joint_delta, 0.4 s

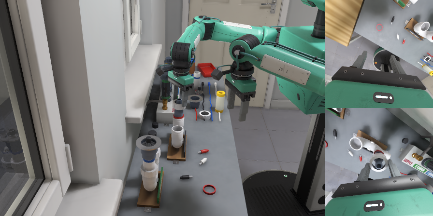R joints 100 11 -94 77 -81 91 -139, 638 20 203, 1 -1 -100, 41 -91 1, 54. L joints 123 59 -104 108 110 -99 54, 522 324 312, 0 0 -100, 11 -99 0, 70. Torso joints 541. Base. Camera 909 1187 828, -15 -86 -48, -99 17 1

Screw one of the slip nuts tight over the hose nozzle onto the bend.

R477502488508481477504486 B500500500
